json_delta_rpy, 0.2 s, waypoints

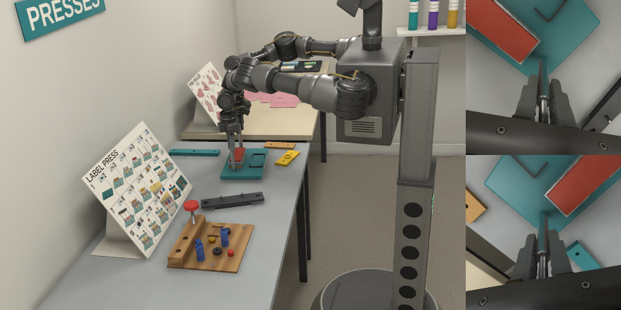R 648 -210 919, 0 0 -100, 35 94 0, 15. L 604 -15 919, 0 0 -100, -65 76 0, 15. Base. Camera -193 1670 1759, 39 -82 -43, -92 -38 -9

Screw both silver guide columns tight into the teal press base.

{"right": {"position": {"x": 0.2, "y": -0.2, "z": 0.8}, "rotation": {"roll": 0.0, "pitch": 0.0, "yaw": -11.5}, "grip": 0.09}, "left": {"position": {"x": 0.3, "y": -0.1, "z": -0.1}, "rotation": {"roll": 0.0, "pitch": 0.0, "yaw": -11.5}, "grip": 0.09}}
